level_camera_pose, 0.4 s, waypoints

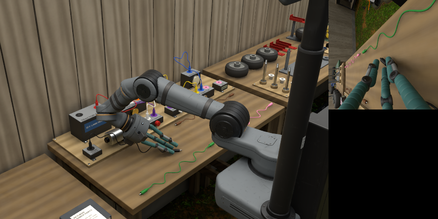R 37 915 1287, 82 57 6, -22 41 -89, 21. Base. Camera 937, 0 50 87, 100 -1 0
R509729572582557506478541411021 B500500500

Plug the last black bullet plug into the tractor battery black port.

R509730572582557506478541411021
